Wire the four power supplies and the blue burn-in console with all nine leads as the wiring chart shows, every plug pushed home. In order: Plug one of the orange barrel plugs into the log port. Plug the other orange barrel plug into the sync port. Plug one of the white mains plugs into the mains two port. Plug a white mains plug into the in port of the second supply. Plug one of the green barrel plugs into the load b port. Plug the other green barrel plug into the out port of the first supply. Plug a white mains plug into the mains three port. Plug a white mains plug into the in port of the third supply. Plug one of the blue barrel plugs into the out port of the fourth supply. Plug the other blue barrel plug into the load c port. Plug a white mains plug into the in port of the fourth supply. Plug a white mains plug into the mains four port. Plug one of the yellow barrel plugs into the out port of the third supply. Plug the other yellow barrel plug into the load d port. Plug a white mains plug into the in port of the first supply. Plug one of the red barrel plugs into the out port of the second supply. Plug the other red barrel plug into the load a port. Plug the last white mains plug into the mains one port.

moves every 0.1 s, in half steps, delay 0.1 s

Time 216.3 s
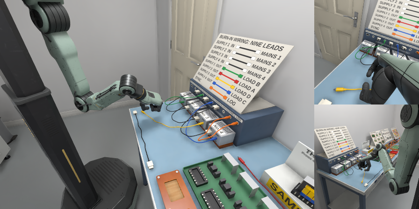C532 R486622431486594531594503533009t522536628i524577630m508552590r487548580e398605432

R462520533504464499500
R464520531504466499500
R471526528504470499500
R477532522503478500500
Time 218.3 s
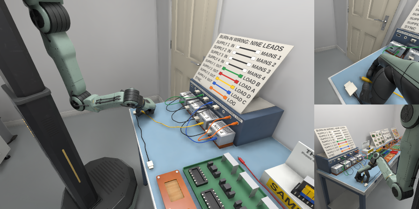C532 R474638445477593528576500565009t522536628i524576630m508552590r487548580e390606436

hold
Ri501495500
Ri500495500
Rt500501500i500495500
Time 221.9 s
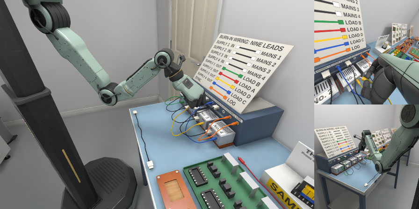C532 R543598402518594529567510426000t523543628i525566630m508554576r487552567e438591423

R555520484498536501500
R556524486500538503500
R555526487500536503500
R552528490498532501500
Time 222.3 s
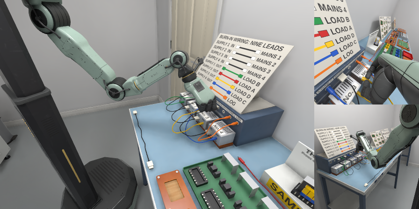C532 R556602398523594524543512411000t523543628i525566630m508554576r487552567e448584425

R547530497500524500500
R541532502500514500500
R527526503
R508514503
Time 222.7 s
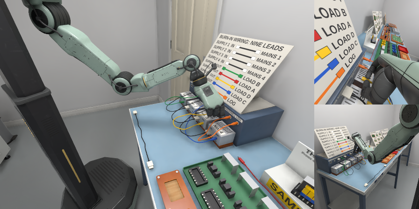C532 R566609397526594520529513405000t523543628i525566630m508554576r487552567e456578426

R498504501499500498500t503520488i504481488
R498500501t502516491i503485491m500500499r500500499
Rt502512493i502488493m500501498r500501498
Rt502509495i502491495m500500498
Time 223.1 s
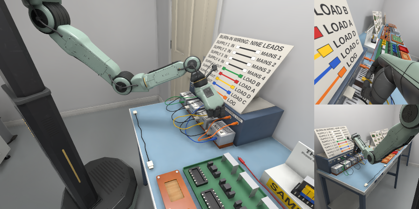C532 R566609397526594520529512405000t523543628i525566630m508554575r487552567e457577426

Rm500499500r499500500
Rt501510495m500499501r500499501
R507502502500502503500
R518506506498504507500
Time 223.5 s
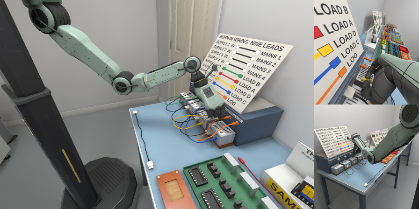C532 R567610397526594520529512405000t523543628i525566630m508554575r486552567e457577426

R521506506498504507500
R515504505t502511494i502490494
R508500503t501511495i502489494
R507498502
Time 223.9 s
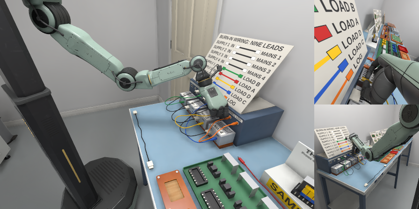C532 R570611399523596518526512404000t523543628i526566631m508554575r486552567e461573427

R507498502t501514494i501487493m500500501
R508500503t501511495i501489494
R508502503t502512494i501488493
Rt502514493i501485491
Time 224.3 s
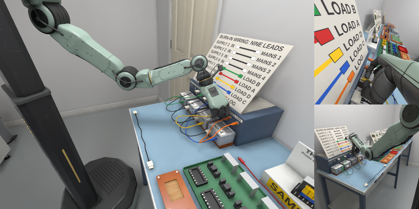C532 R571610398523596518526512404000t522543629i528566631m508554576r486552567e463571427

Rt502517491i500483489
Rt504519489i502481487
Rt505521488i505479485
Rt505523487i505478484
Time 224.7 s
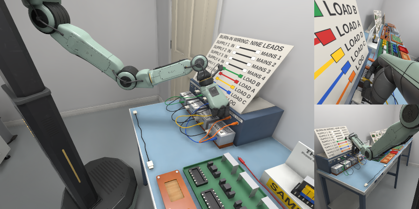C532 R572610399523595518526512404000t521543628i525566631m508554576r486552567e463571427

hold
hold
R505502506
R511502509498502501500
R515500514500504500500
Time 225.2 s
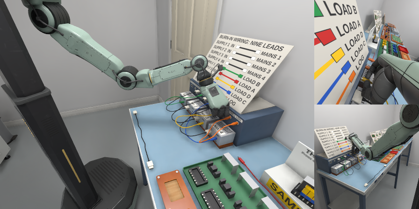C532 R572610399523595518526512404000t521543628i525566631m508554576r486552567e463571427

R517500517500504500500
R520500517500504500500
R523500517
R517502517
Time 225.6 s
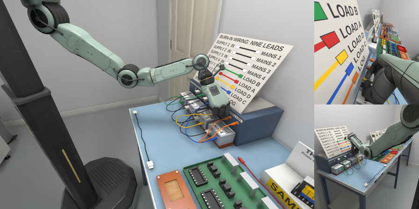C532 R573610400524596517522512403000t521544628i524567631m508554576r486552567e465569428

R518502518
R513502512
R508502506
R505504503
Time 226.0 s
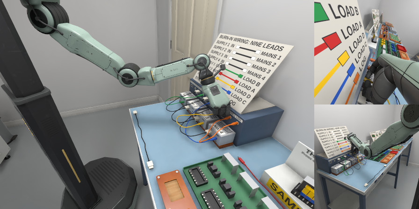C532 R573610400524595517522512403000t520545628i524567632m508554576r486552567e465568428

hold
R507504505
hold
Rt505519489i505479486
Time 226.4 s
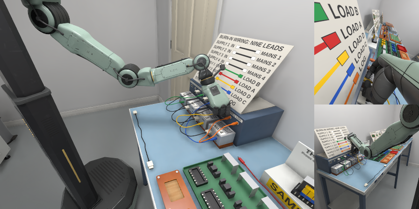C532 R573610400524595517522512403000t520545628i524567632m508554576r486552567e465569428

R504502505t502509495i502490494
R500500503t500499500i500499500
Ri500501500
R500500503t500499500
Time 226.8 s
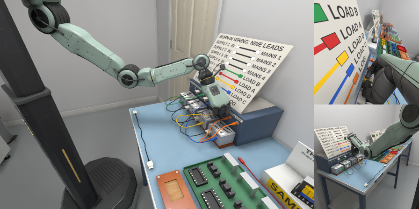C532 R573610400524595517523512403000t520543628i524568632m508554576r486552567e465569428

R494490502498498501500t500499500i500501500
R487476503500496500500t500498500i500501500
R471468509500490500500t500495500i499505499m500499502r500499502
R452468518499482498500t501491501i499509498m500499507r500498506
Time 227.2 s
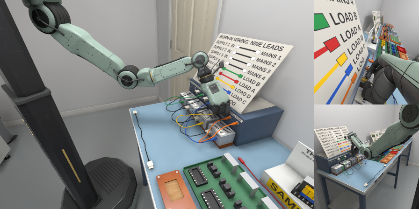C532 R571606400524595518525512404001t520542628i524570632m508554576r487552567e464570428

R436478523499476498500t502489502i499510499m500498509r500499507
R428486527499470498500t502493501m500499508r500499507
R424496528499468498500t501498500i500502500m500500506r500499506
R417508529500466500500t500501499m500501504r500499505
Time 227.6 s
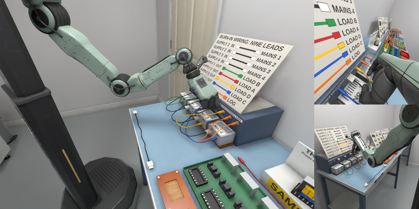C532 R557602406522595520544509410016t522531630i523581631m508552586r487550575e452581429

R410516530500462500500t500501499r500499503
R408522531500462497500
R410524530500462497500
R411526529502462499500
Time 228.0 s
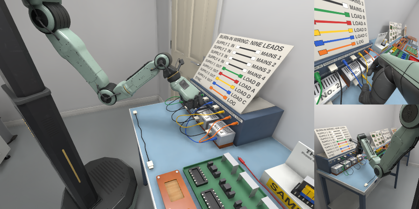C532 R537605413518595525567507426016t522532629i523581631m508553589r487548579e434594430

R411526529502462499500
R408526528502462499500
R410526530502462499500
R410526530502462499500m500500501
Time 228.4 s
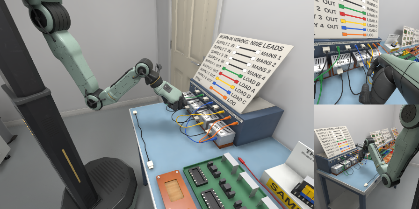C532 R517611419512595529585505448016t522532629i523581631m508553589r487548579e414602431

R410526530503462497500
R410526530503462497500
R410526530502462499500
R411526531502462499500
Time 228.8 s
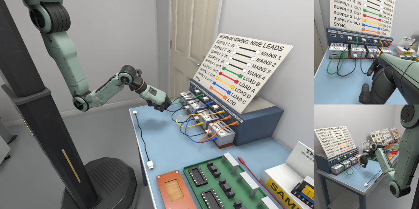C532 R497616426506595532597503474015t522532629i523581631m508553590r487548579e395606434

R411528531504462499500
R413528530504462499500
R414528529504462499500
R418528528503464500500
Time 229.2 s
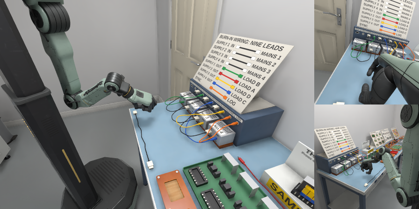C532 R477622433498594533600501503015t522532629i523581631m508553590r487548579e379606440

R427530526503468500500
R444534521503474500500
R462534514503482500500
R481520506
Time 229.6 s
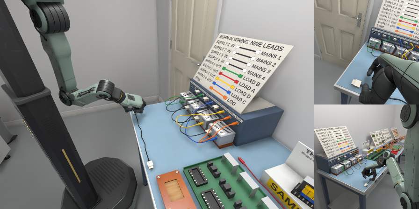C532 R462629438492594534597499525015t522532629i523581631m508553590r487548579e369604447

R496504501501498502500
hold
hold
R502512509498498501500
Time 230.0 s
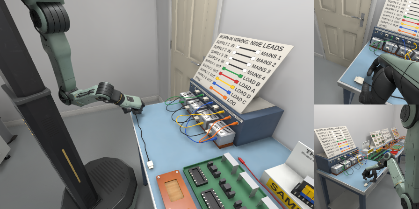C532 R461630439491593534596499527015t522532629i523581631m508553590r487548579e368603448

R506524519498496501500
R506528519
R503530513500498500500
R502526506
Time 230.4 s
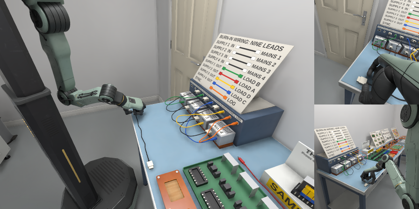C532 R462635442489594533596501529015t522532629i523581631m508553590r487548579e366603448

R501518502
R500508500
hold
R500500500
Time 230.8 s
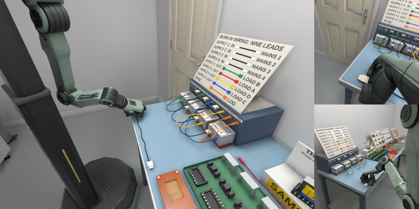C532 R462638443489594534596500529015t522532629i523581631m508553590r487548579e365603448

hold
Rt500501500i500498500
Rt500505500i500495500
Ri500495500
Ri501495500
Rt501500500i500498500
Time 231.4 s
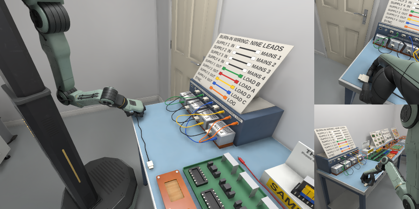C532 R462638443489594533596500529009t522536629i523576631m508553590r487548579e365603448

Rt501505497i502492496m500500498r500500499
Rt502514493i503485491m500499496r500500496
Rt502521489i504479488
R501498502t502520490m500500496r500500496
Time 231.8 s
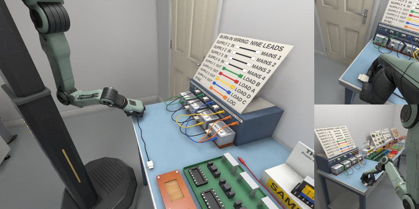C532 R462638443489594533596500529007t523537628i524574630m508552587r487548577e365603448

R504482505500502500500t502522490i503478488m500500496r500500497
R510466512500506500500i503478487m500500496r500500497
R526460528500512500500t503522489m500500496r500501497
R541462541500516500500m500500496r500501497
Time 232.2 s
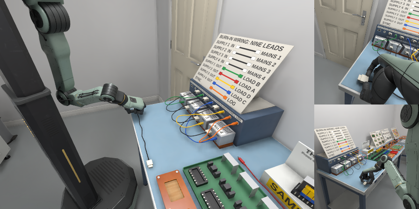C532 R464633445490594534597500526006t522538628i525574631m508552582r487548573e365603447

R550466552500520500500
R554470557500524500500m500501497r500501497
R552474558499524498500
R548480559500524497500
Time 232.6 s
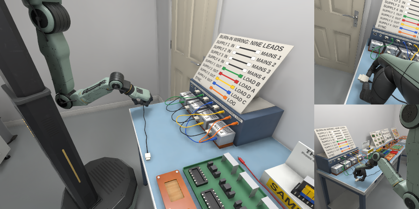C532 R475626456495594534599501510007t522537628i524574631m508553578r487550569e368604440

R546482560502524499500m500501498r500502499
R542488564502524499500
R540492568500524497500
R537494571500526500500
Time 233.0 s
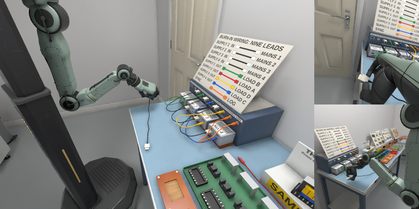C532 R486623470502594534600501491008t522537628i524574631m508554575r487552567e376605435

R540494577500528500500
R542494580502528499500
R542494564502532499500
R538496541502536499500
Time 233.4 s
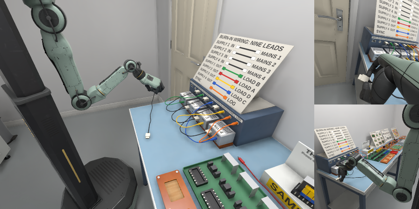C532 R495622487510594533595501470008t522537628i524574631m508554575r487552567e388606438

R532500512502536499500
R524504485500536500500
R521506469500536500500
R523506465500536500500
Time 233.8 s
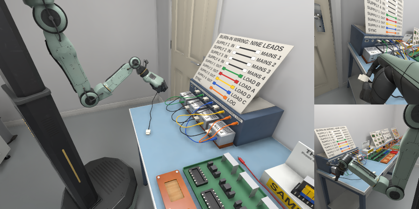C532 R502622488519594529583501444008t522537628i524574631m508554575r487552567e397605443

R521508463500538500500
R520506465500538500500
R521506466499536498500
R523508465499536498500
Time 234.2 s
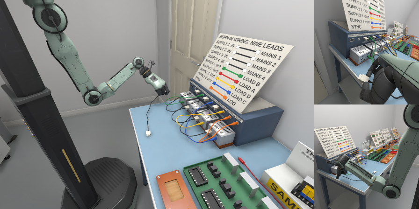C532 R507623480527594523563501423008t523537628i524574631m508554575r487552567e401604446

R529508470500538500500
R539510475498538501500
R551514480498532501500
R561516479500526500500t503523488i505476486
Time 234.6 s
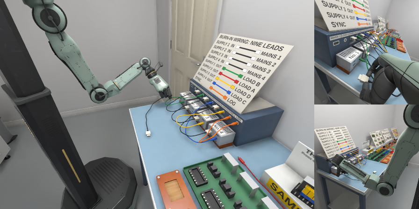C532 R515626473532594514539501408008t523537629i524574631m508554575r487552567e409602450

R552514471500516500500
R534510466500506500500
R515504474499502498500
R502500490
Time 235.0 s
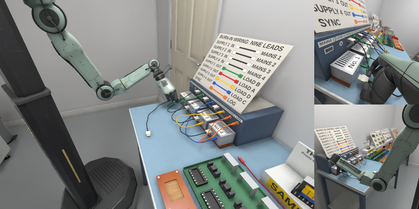C532 R525629466533594511529501404008t523537629i524574631m508554575r487552567e419600452

hold
hold
hold
hold
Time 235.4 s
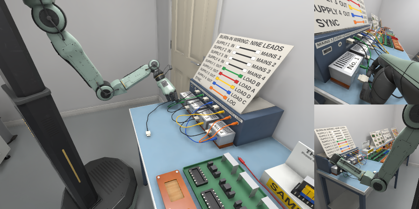C532 R525629466534593511529500404007t523537629i524574631m508554575r487552567e418600452

R502500499
R508500503497502503500
R516502507495504504500
R516500507498504504500
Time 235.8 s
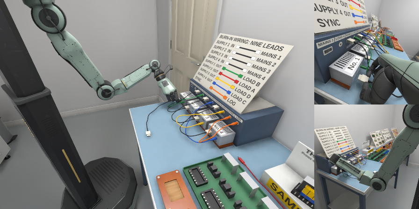C532 R526629466533594509528499404007t523537629i524574631m508554575r487552567e420599453

R513500502
R510498502500500500500
R507500502
R510500502500504500500
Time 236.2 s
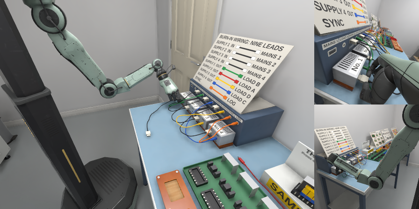C532 R529629467532595508527499404007t522537629i524574631m508554575r487552567e423597455

R510498502500508500500
R508498503
Rt504524487i505476485
hold
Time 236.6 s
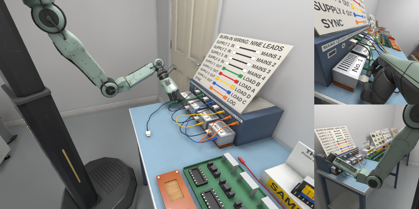C532 R529629467532595506523499403007t521538629i524574632m508554575r487552567e425596456

hold
R512502505500504500500
R518502508500506500500
R519502510500506500500
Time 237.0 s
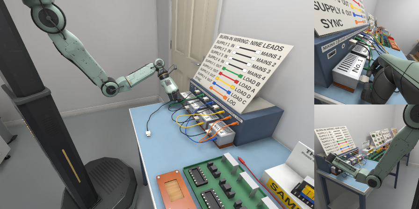C532 R530629467532595505520499402007t519538628i524574632m508554575r487552567e426596456

R521504509502506499500
R519502507
R516500507500500500500
R514502507
